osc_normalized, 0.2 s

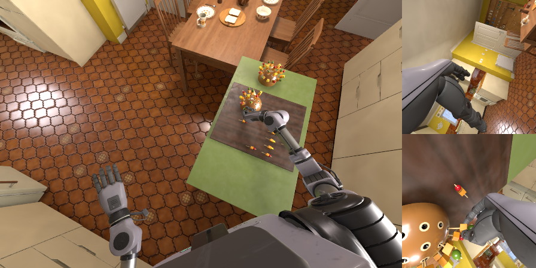R 496 -425 89, 93 -9 -36, -17 77 -62, 3, tips 15 34 124, 21 58 125, 5 45 62, -12 43 56, -28 40 51. L 331 315 261, 68 42 -61, -73 29 -62, 96, tips 15 12 123, 26 -105 124, 5 -106 125, -16 -106 122, -40 -102 103. Base. Camera 209 -18 840, 29 -11 -95, -35 -94 0

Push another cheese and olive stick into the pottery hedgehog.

[0.009, -0.015, -0.015, -0.005, -0.013, 0.002, 1.00, 0.000, 0.000, 0.000, 0.000, 0.000, 0.000, 0.000, 0.000, 0.000, 0.000, 0.000, 0.000, 0.000, 0.000, 0.000, 0.000, 0.000, 0.000, 0.000, 0.000, 0.000, -1.00, 0.000, 0.000, 0.000, 0.000, 0.000, 0.000, 0.000, 0.000, 0.000, 0.000, 0.000, 0.000, 0.000, 0.000, 0.000, 0.000, 0.000, 0.000]
